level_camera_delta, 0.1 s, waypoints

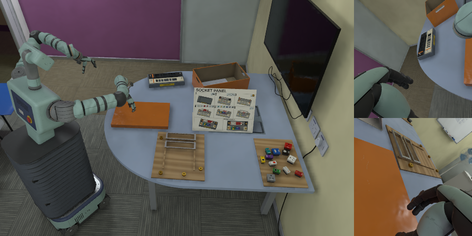R -298 1317 1502, 0 100 0, 55 0 -84, 39, tips 13 13 104, 20 65 105, 6 65 105. L -582 1087 1641, 0 100 0, -65 0 -76, 81, tips 13 10 103, 18 -89 104, 3 -89 105. Base. Camera 1419, 1 68 73, 100 -2 0

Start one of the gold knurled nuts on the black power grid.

R501499500500500500499t500500500i500500500m500500500 L501499500500500500500 B497447507
